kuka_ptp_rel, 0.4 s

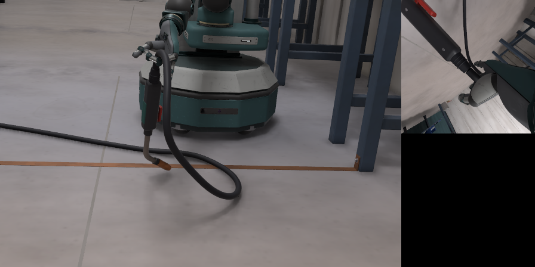R joints 21 43 90 -16 -106, 745 -302 394, 53 -82 -22, 68 56 -48, 46, tips 14 27 124, 25 138 104, 5 36 99. Torso joints 21. Base. Camera 1997 -353 652, -93 16 -33, 14 99 6

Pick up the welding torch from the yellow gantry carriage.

GRIP(44.5)
